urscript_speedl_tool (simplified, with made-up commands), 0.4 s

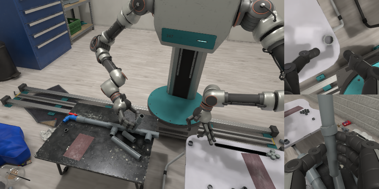R -22 617 561, 59 38 -72, -77 0 -64, 14, tips 0 -17 145, 23 14 147, 0 15 147, -23 15 146. L 294 715 596, -21 96 -20, -70 0 72, 42, tips 0 30 144, 23 -103 129, 0 -29 147, -23 -101 131. Base. Camera 1058, 1 62 79, 100 -2 0

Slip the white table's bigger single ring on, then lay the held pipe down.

right: speedl(in_tool([0.000, 0.000, 0.000, 0.00, 0.00, 0.00]), a=5)
right: rq_move(255)
right: set_thumb([0.000, 0.000, 0.000])
right: set_index([0.000, 0.000, 0.000])
right: set_middle([0.000, 0.000, 0.000])
right: set_ring([0.000, 0.000, 0.000])
left: speedl(in_tool([-0.022, -0.014, 0.020, 0.01, 0.01, -0.01]), a=5)
left: rq_move(170)
left: set_thumb([0.000, 0.000, 0.000])
left: set_index([0.000, 0.000, 0.000])
left: set_middle([0.000, 0.000, 0.000])
left: set_ring([0.000, 0.000, 0.000])
set_base([0.000, 0.000, 0.000])
